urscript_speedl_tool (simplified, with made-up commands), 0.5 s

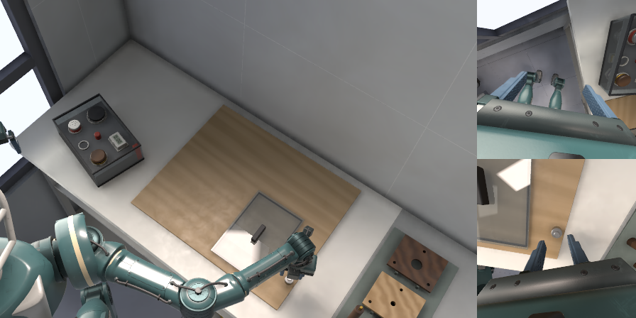R 196 1507 504, 0 100 0, 98 0 -20, 43. L -665 1358 800, 0 100 0, 93 0 36, 110. Base. Camera 2386, 2 86 51, 100 -3 0

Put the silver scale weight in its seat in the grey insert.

right: speedl(in_tool([0.000, 0.000, 0.060, 0.00, 0.00, 0.00]), a=5)
right: rq_move(156)
left: speedl(in_tool([0.000, 0.000, 0.000, 0.00, 0.00, 0.00]), a=5)
left: rq_move(0)
set_base([0.000, 0.000, 0.000])
